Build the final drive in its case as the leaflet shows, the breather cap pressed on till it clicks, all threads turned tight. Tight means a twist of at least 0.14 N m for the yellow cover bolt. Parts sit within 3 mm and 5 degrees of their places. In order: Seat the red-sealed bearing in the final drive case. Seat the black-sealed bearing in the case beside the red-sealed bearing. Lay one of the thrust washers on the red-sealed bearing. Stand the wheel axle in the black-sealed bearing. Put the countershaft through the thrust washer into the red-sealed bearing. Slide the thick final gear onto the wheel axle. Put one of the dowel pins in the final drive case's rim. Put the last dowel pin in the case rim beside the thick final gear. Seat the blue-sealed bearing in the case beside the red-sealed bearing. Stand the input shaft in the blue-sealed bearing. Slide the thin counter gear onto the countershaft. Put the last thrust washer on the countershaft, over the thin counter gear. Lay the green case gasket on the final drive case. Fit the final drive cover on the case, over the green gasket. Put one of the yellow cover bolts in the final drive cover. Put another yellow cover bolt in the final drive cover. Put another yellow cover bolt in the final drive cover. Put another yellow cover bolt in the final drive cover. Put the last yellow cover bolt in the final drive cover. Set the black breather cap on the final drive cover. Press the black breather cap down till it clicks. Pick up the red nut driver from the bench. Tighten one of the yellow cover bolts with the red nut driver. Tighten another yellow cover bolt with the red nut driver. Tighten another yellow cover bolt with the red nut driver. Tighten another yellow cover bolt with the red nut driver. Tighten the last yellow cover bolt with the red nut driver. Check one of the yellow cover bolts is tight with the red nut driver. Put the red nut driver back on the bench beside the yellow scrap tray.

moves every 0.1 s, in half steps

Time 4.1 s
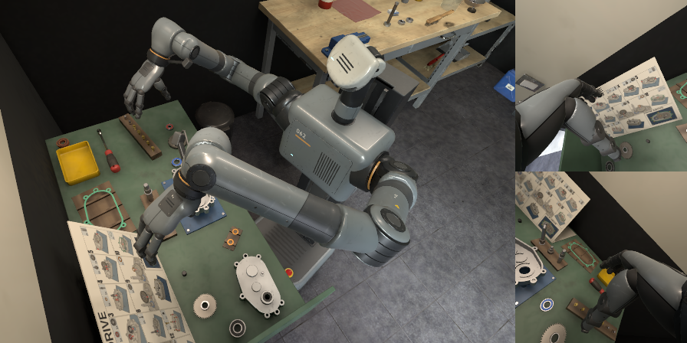C555 R436681432501600500429500430096t517487622i529606624m506607625r482607621e497693498 L471656315500600500571500570096t517513622i529394623m506393625r482393621e571631306

hold
R500494500 L500494500
R500480500e498480500 L500480500e500482500
R500464500e500464500 L500464500e500464500
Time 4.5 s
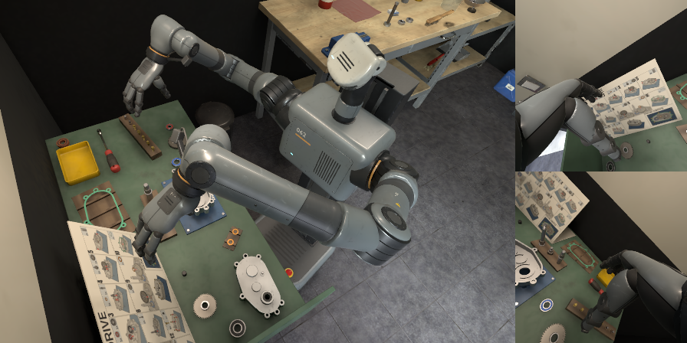C555 R436678432501600500429500430096t517487622i529606624m506607625r482607621e497691498 L471653315500600500571500570096t517513622i529394623m506393625r482393621e571629306

R502452500e500456500 L502452500e500454500
R502452500e498456500 L502452500e500456500
R500460500e502458500 L502460500e500458500
R500476500e506470502 L500476500e502468498
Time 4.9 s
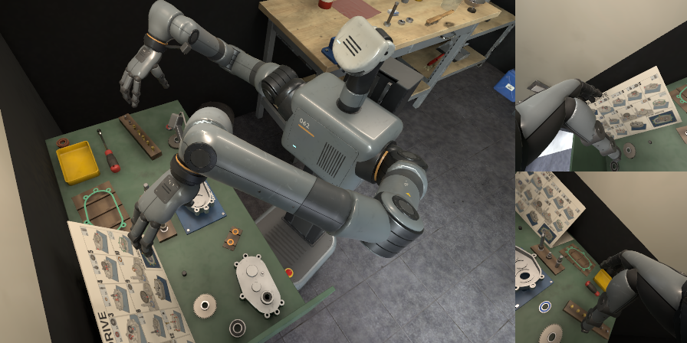C555 R436669432501600500429500430096t517487622i529606624m506607625r482607621e497681498 L471644315500600500571500570096t517513622i529394623m506393625r482393621e571620306

hold
R500498500
hold
hold
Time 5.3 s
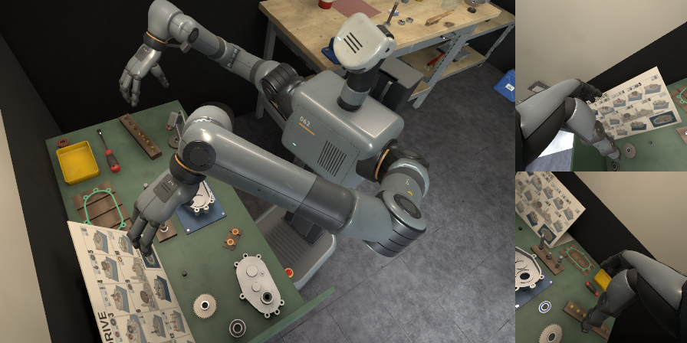C555 R436668432501600500429500430096t517487622i529606623m506607625r482607621e497680498 L471644315501600500571500570096t517513622i529394623m506393625r482393621e571618306

hold
B500500499
B500500495
B500500488
B500500480
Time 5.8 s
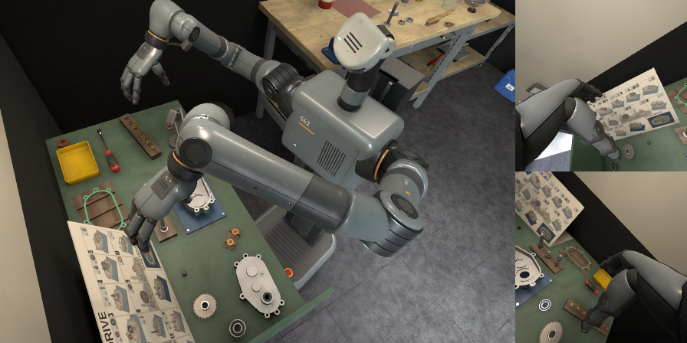C555 R436668435501600500427500432096t517487622i529606623m506607625r482607621e499680499 L469644318500600500573500569096t517513622i529394623m506393625r482393621e569618306

B500500473
L500498504 B500500467
R502500502 B500500461
R502500502 B500500455
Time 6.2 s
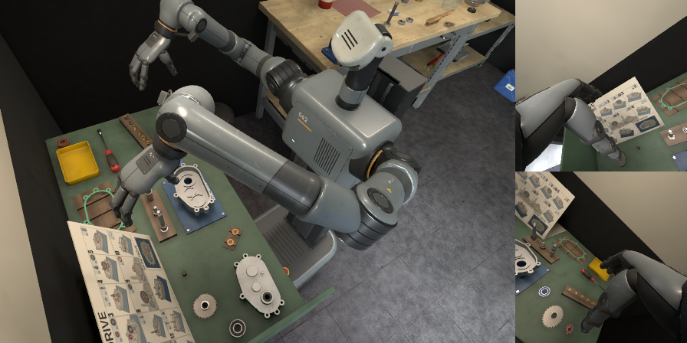C555 R440668451501600500420500440096t517487622i529606623m506607625r482607621e507680507 L460643331500600500580500561096t517513622i529394623m506393625r482393621e559618309

B500500450
R500500502 L500500502 B500500444
B500500439
B500500434
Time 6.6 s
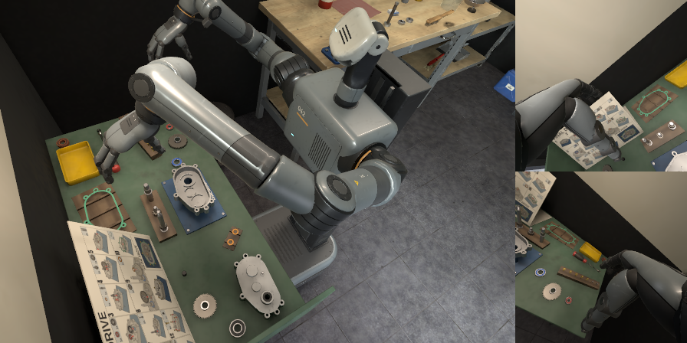C555 R448668476501600499411500454096t517487622i529606623m506607625r482607621e524680519 L447644354501600500589500546096t517513622i529394623m506393625r482393621e542618315

R502500502 L500498502 B500500430
B500500427
B500500423
B500500420
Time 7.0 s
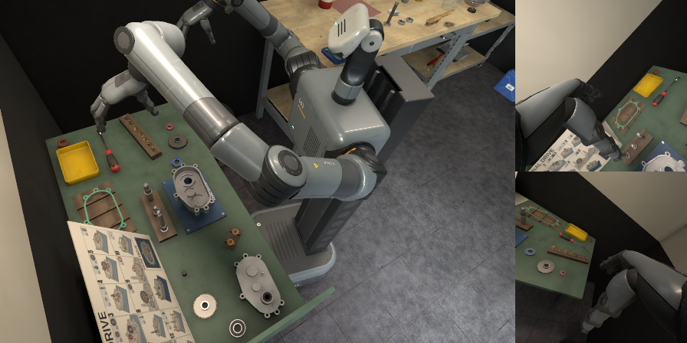C555 R466668505501600499403500475096t517487622i529606623m506607625r482607621e549680530 L438643387501600500597500525096t517513622i529394623m506393625r482393621e522618327

B500500418
B500500417
R502498500 B500500415
L502500500 B500500415
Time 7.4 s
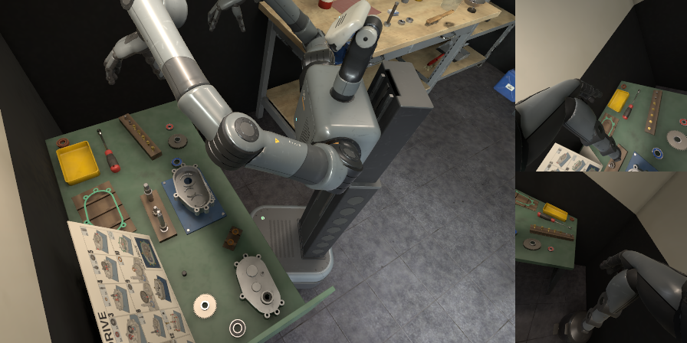C555 R494668533500600499400500501096t517487622i529606623m506607625r482607621e580680536 L436643425500600500600500500096t517513622i529394623m506393625r482393621e503618346

B500500415
B500500416
B500500417
B500500419
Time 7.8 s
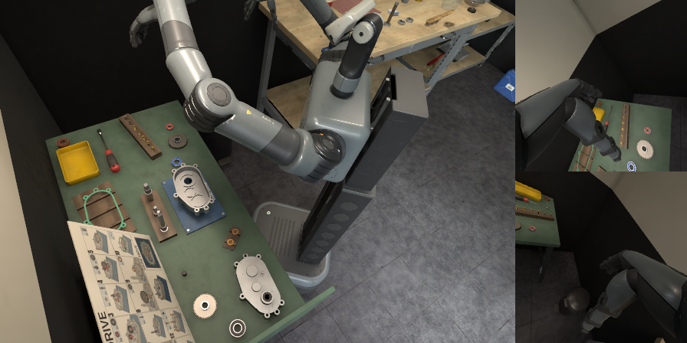C555 R527668552500600499403500526096t517487622i529606623m506607625r482607621e611680533 L444644463500600499597500475096t517513622i529394623m506393625r482393621e489618369

B500500421
B500500424
B500500428
B500500433
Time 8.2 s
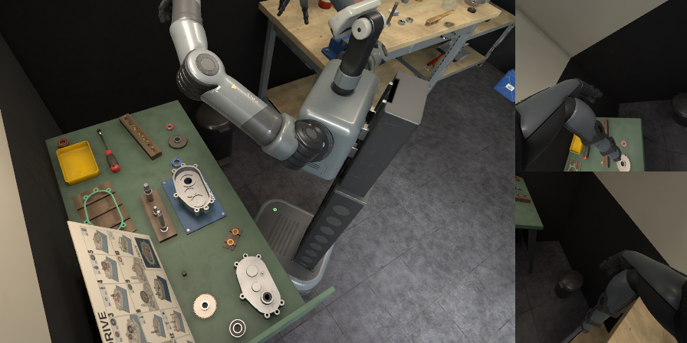C555 R560668562500600499412500547096t517487622i529606623m506607625r482607621e638680524 L459643493500600499589500454096t517513622i529394623m506393625r482393621e481618393

B500500437
L498500498 B500500442
R498500500 B500500447
B500500453
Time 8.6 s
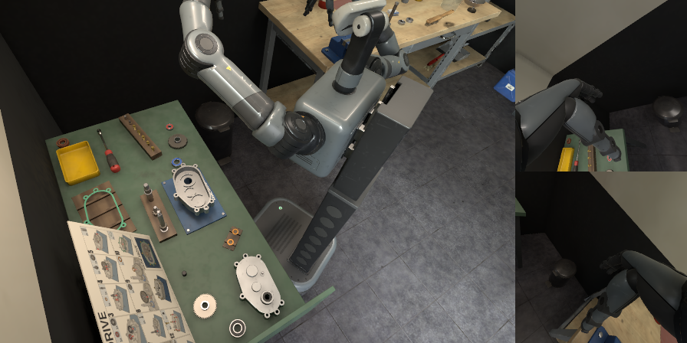C555 R586668564500600499421500561096t517487622i529606623m506607625r482607621e658680513 L475644514500600499579500439096t517513622i529394623m506393625r482393621e479618412

B500500459
R498498498 L498500498 B500500465
B500500471
B500500478
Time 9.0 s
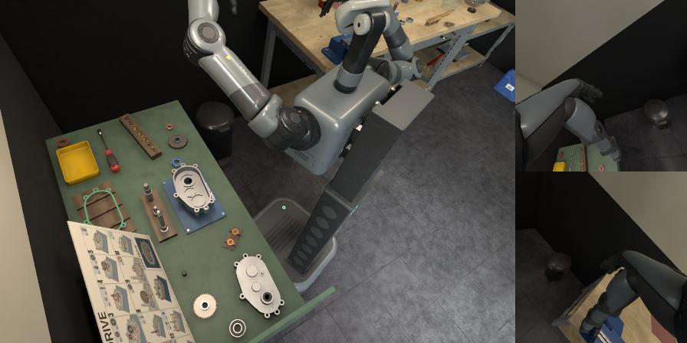C555 R601668564500600499428500569096t517487622i529606623m506607625r482607621e668680505 L486644525500600499573500431096t517513622i529394623m506393625r482393621e480618424

R498500500 L498498498 B500500485
R496500500 L496500498 B500500492
B503500498
L498500498 B512500501
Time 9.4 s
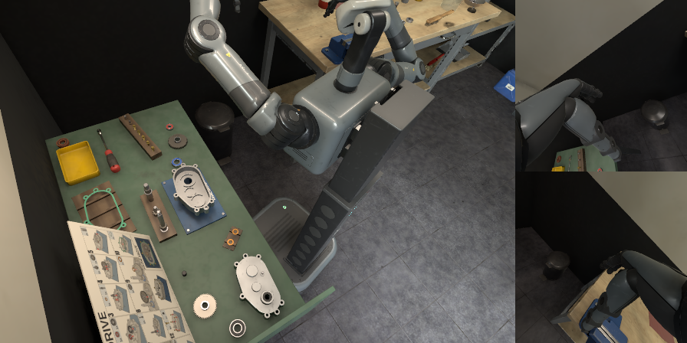C555 R604668563499600499429500570096t517487622i529606623m506607625r482607621e671680503 L488643527500600500571500430096t517513622i529394623m506393625r482393621e480618427

B524500501
B537500500
B549500500
B557500500
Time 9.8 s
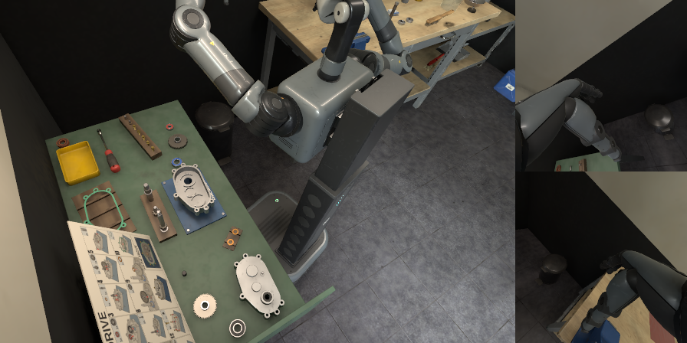C555 R591668576499600499429500570096t517487622i529606623m506607625r482607621e660680513 L475643539500600500571500430096t517513622i529394623m506393625r482393621e469618437

B561500500
B561500500
B558500500
B552500500
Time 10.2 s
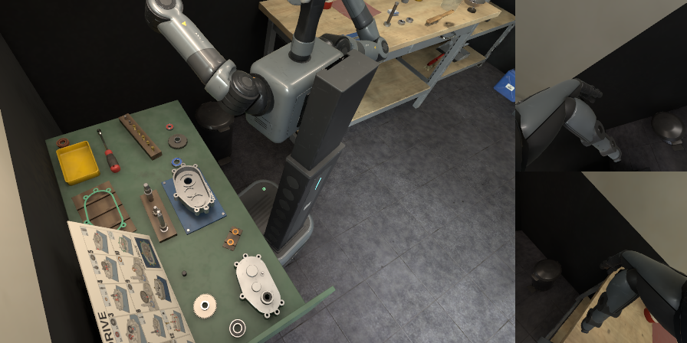C555 R571668595500600499429500570096t517487622i529606623m506607625r482607621e641680532 L456644558500600499571499430096t517513622i529394623m506393625r482393621e450618456

B544500500
B533500500
B519500500
hold
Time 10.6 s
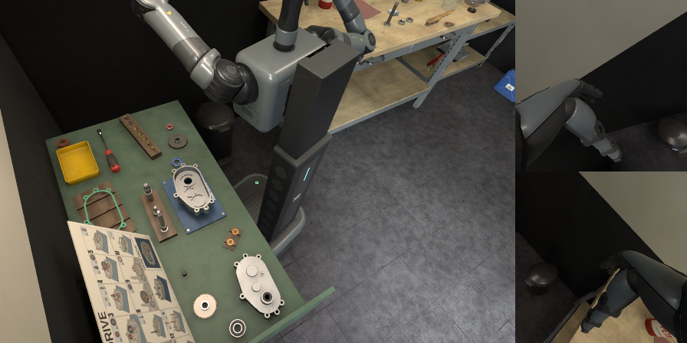C555 R562669604500600499429501570096t517487622i529606623m506607625r482607621e631680542 L446644567500600499571499430096t517513622i529394623m506393625r482393621e440618466

B500500505
B499500513
B499500523
R492502503 B500500531
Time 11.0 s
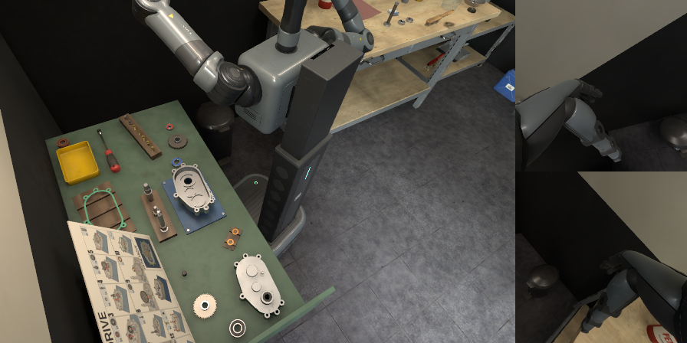C555 R557668603499600499426500567096t517487622i529606623m506607625r482607621e628680545 L443643561500600499574500433096t517513622i529394623m506393625r482393621e439618462

L492504501 B500500538
L496500498 B500500544
L500496494 B500500550
R500498498 B500500556
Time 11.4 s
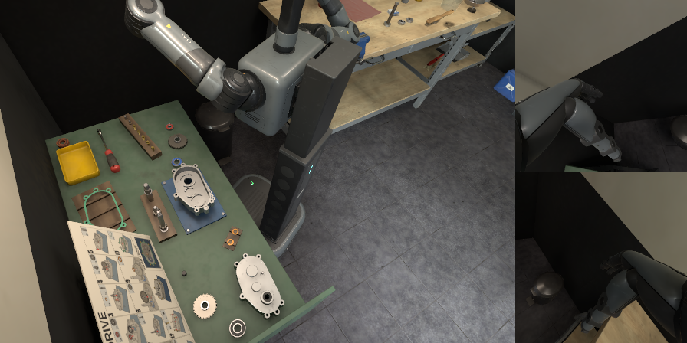C555 R535668603500600499417500556096t517487622i529606623m506607625r482607621e615680555 L428643546500600500583500444096t517513622i529394623m506393625r482393621e439618448

B500500561
L496502500 B500500566
B500500571
B500500576
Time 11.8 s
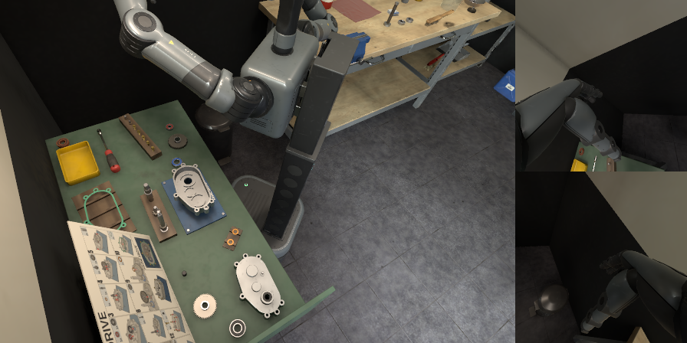C555 R504668598500600499408500538096t517487622i529606623m506607625r482607621e593680566 L411644520500600499593500462096t517513622i529394623m506393625r482393621e442618427

R500498496 B500500579
B500500581
L500500498 B500500583
B500500584
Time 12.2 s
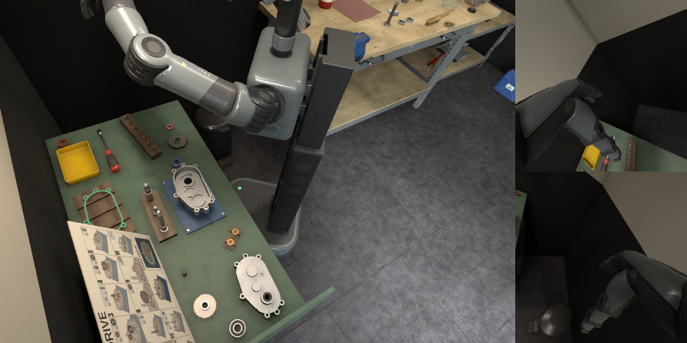C555 R469668583500600499401500514096t517487622i529606623m506607625r482607621e564680574 L399644484500600500599500486096t517513622i529394623m506393625r482393621e451618402

B500500584
B500500583
B500500581
B500500579
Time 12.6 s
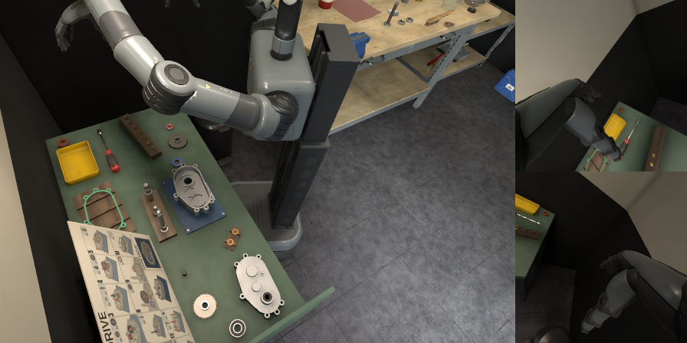C555 R440668560500600499401500489096t517487622i529606623m506607625r482607621e533680575 L395644447500600500599500511096t517513622i529394623m506393625r482393621e466618380

B500500577
B500500574
B500500569
B500500563
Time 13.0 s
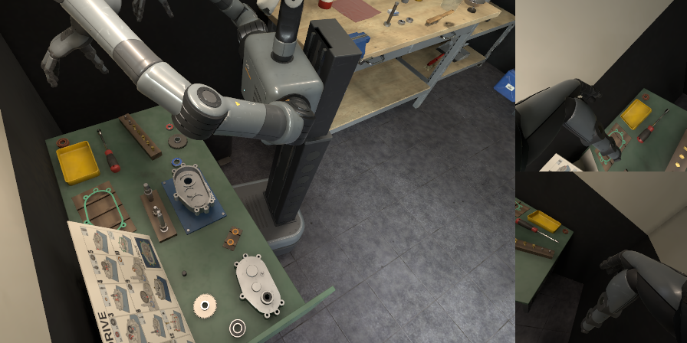C555 R419668534501600499405500468096t517487622i529606623m506607625r482607621e506680569 L400644414500600500595500532096t517513622i529394623m506393625r482393621e484618364

B500500558
B500500552
R502500502 L500498504 B500500546
B500500538
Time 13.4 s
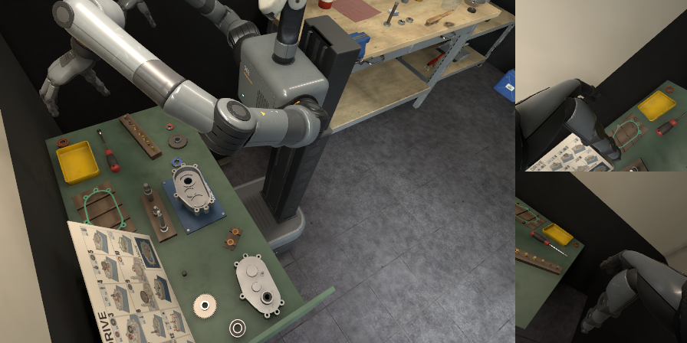C555 R408668514501600500411500454096t517487622i529606623m506607625r482607621e487680561 L407643393500600500589500546096t517513622i529394623m506393625r482393621e499618355

B500500531
R500500502 B500500524
L500500502 B500500517
R502500504 L500500504 B500500509
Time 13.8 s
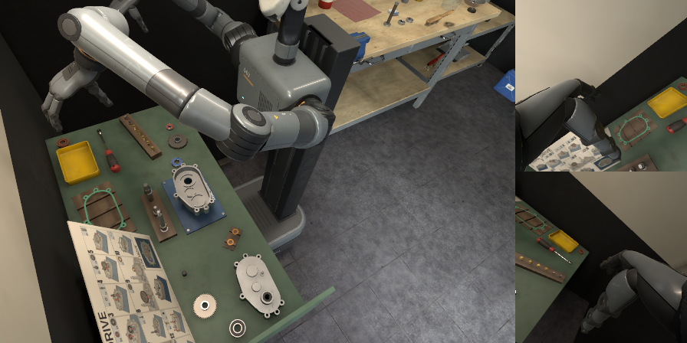C555 R404668505501600500414500448096t517487622i529606623m506607625r482607621e479680556 L411643384500600500585500552096t517513622i529394623m506393625r482393621e506618352

hold
R500500502
L500500500
hold
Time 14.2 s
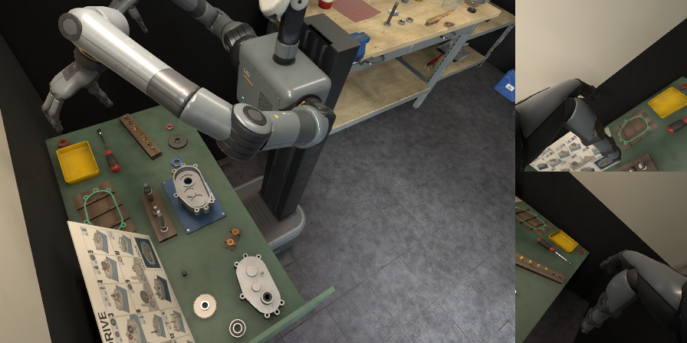C555 R404668505501600499415500448096t517487622i529606623m506607625r482607621e479680556 L411643384500600500585500552096t517513622i529394623m506393625r482393621e507618352

hold
hold
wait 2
L500502502502500500500
L499504510508500501500
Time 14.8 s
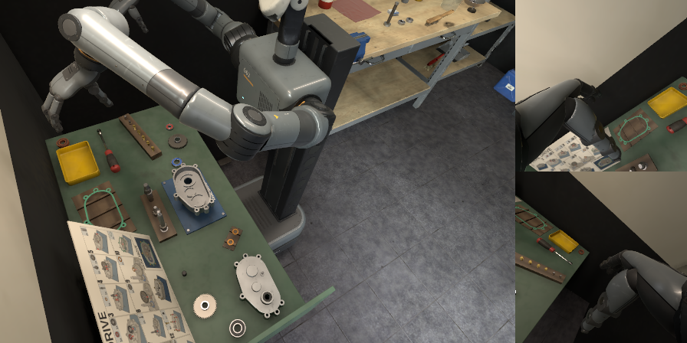C555 R404668505501600499415500448096t517487622i529606623m506607625r482607621e479680556 L411644384500600500585499552096t517513622i529394623m506393625r482393621e507618352

L499508520516498503500
L500512530524498504500
L501514538534496505500e501516486
L502514548544494503500e505518482
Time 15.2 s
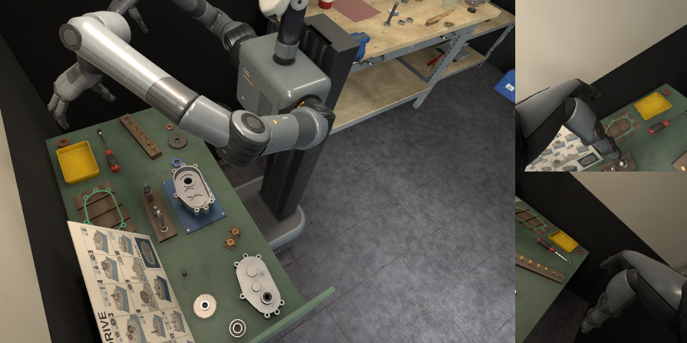C555 R404668505501600499415500448096t517487622i529606623m506607625r482607621e479680556 L411646391498598518584492553096t517513622i529394623m506393625r482393621e507621350

L504510558552492502500e505524480
L505504565562490501500e504530478
L509494569570486499500e504538474
L513482567579482494500e508544471
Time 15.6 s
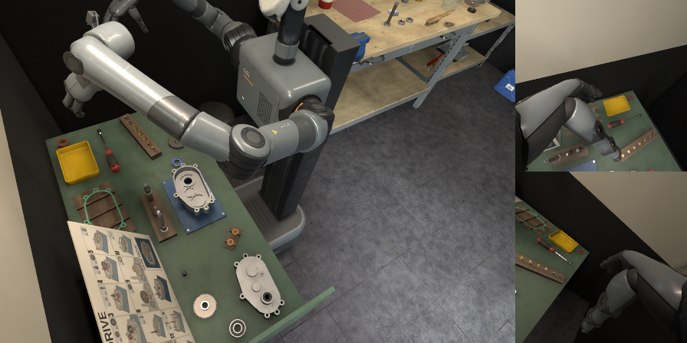C555 R404668505501600499415500448096t517487622i529606623m506607625r482607621e479680556 L412646406494581559580469551096t517513622i529394623m506393625r482393621e507627345

L515468561587478487500e510546471
L516454553596474479500e514548469
L517440539604470472500e517556467
L515428519609470462500e520560467
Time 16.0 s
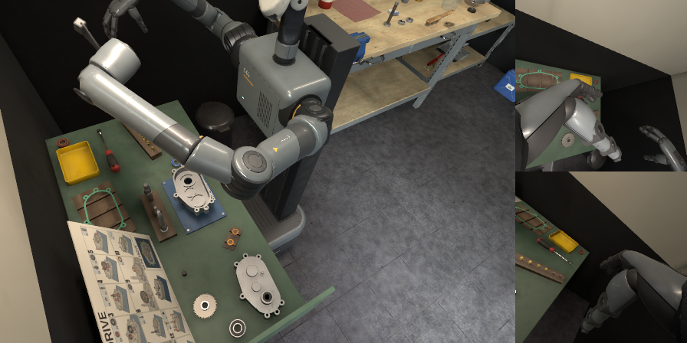C555 R404668505501600499415500448096t517487622i529606623m506607625r482607621e479680556 L415635420485525596564429529096t517513622i529394623m506393625r482393621e510637339

L510420495616470453500e522562470
L504418468621468443500e528562470
L501426440623470433500e532566472
L494436415628476427500e534568472
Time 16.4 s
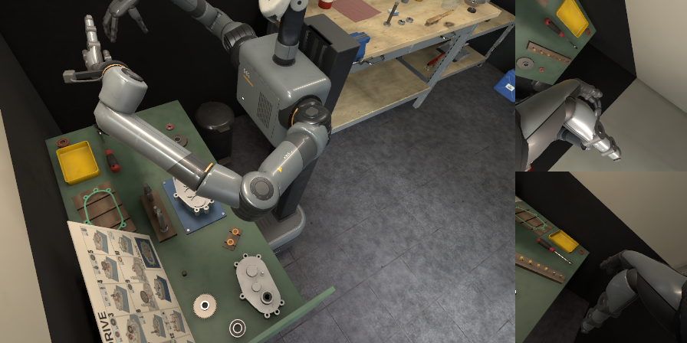C555 R404668505501600499415500448096t517487622i529606623m506607625r482607621e479680556 L415615413456455578528411464096t517513622i529394623m506393625r482393621e516650333

L488442395632480424500e538562477
L487438385632482428500e533550482
L490430387627484439500e527538488
L496436391618486445500
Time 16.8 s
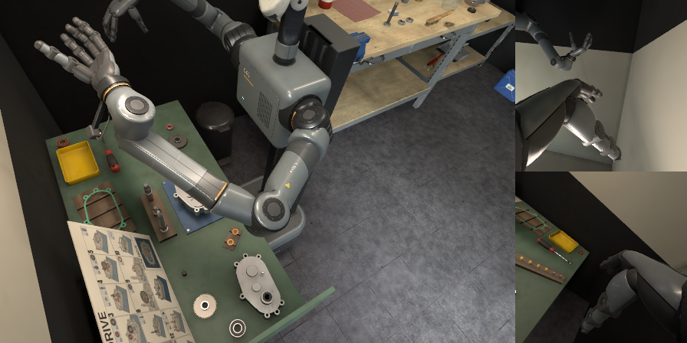C555 R404668505501600500415500448096t517487622i529606623m506607625r482607621e479680556 L411600387419442513504474404096t517513622i529394623m506393625r482393621e524660329

L498462396615488442500
L501490402613492440500
L507520402611494440500e523526494
L520542395603492440500e531532492
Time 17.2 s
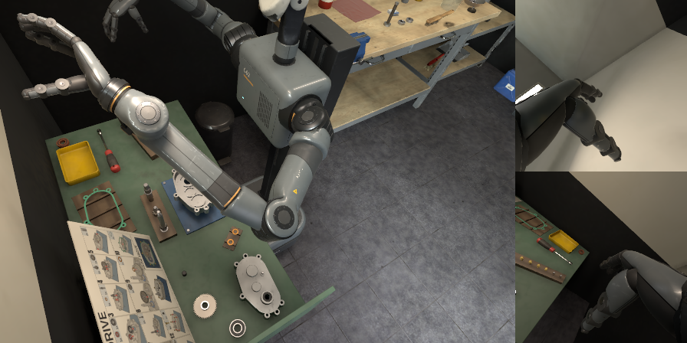C555 R404668505501600499415500448096t517487622i529606623m506607625r482607621e479680556 L411599364403491476516552416096t517513622i529394623m506393625r482393621e529664327

L536560394593492441500e545534489
L551572410583492442500e553530488
L563578435574494443500e553526490
L571584457564498443500e553522492
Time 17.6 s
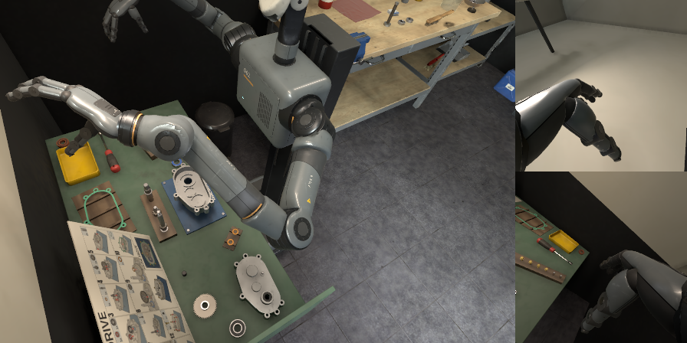C555 R404668505501600499415500448096t517487622i529606623m506607625r482607621e479680556 L422616345413547484549578462096t517513622i529394623m506393625r482393621e540671324

L577594462553498440500e559518492
L584612444533494440500e573514493
L588626422510494445500e585512496
L590622419498500450500
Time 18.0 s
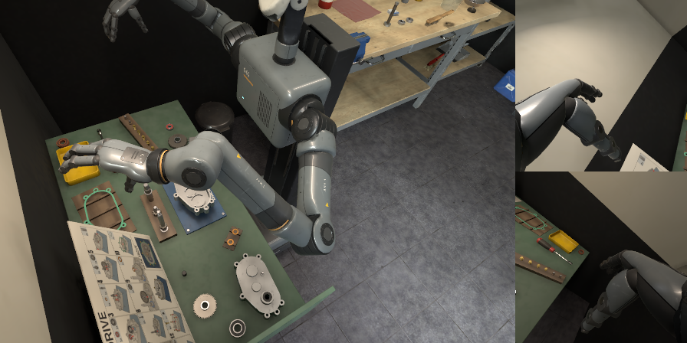C555 R404668505501600499415500448096t517487622i529606623m506607625r482607621e479680556 L441641334441581498580558483096t517513622i529394623m506393625r482393621e556675323

L591610431495504454500
L592594449495508456500
L591578465495510460500e564484505
L586566476495512464500e558480506
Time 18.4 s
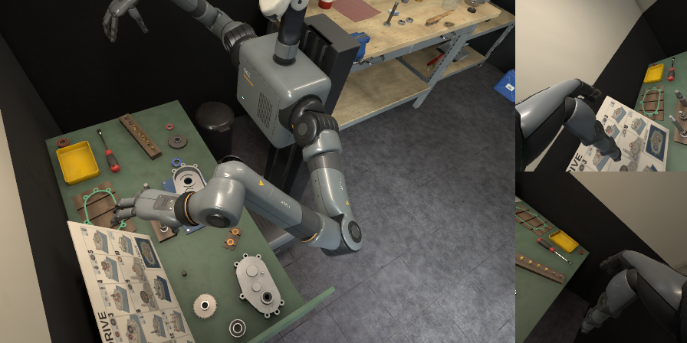C555 R404668505501600499415500448096t517487622i529606623m506607625r482607621e479680556 L462663323469595498593529477096t517513622i529394623m506393625r482393621e572674325

L579554484496514468500e550482508
L571542489498516472500e540480507
L561534495500514476500e536482507
L552526498500512480500e530484506
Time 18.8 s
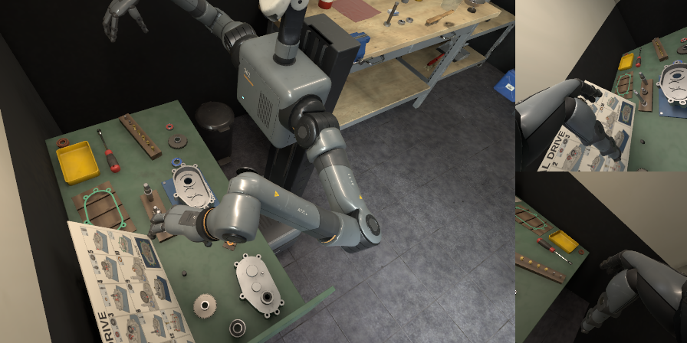C555 R404668505501600499415500448096t517487622i529606623m506607625r482607621e479680556 L479673321490599499594509467096t517513622i529394623m506393625r482393621e582671327

L542520501499512484500e520484503
L532512500501510488500e516486503
L524508500501508492500e512490503
L514504501500504496500
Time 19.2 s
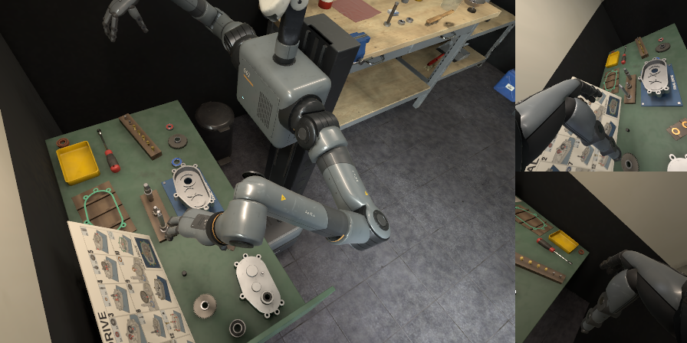C555 R404668505501600499415500448096t517487622i529606623m506607625r482607621e479680556 L487677322499600500592501460096t517513622i529394623m506393625r482393621e585668328

L506504500
L500500500500500498500
hold
hold
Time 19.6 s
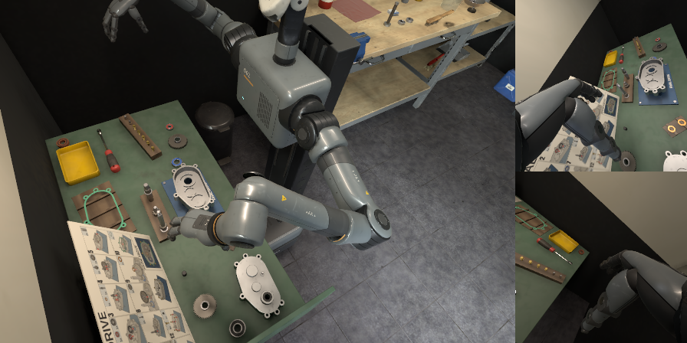C555 R404668505501600499415500448096t517487622i529606623m506607625r482607621e479680556 L487677322500600500591500460096t517513622i529394623m506393625r482393621e586668328

hold
R500500496500498500500
R497500484500494500500
R495500465498488502500
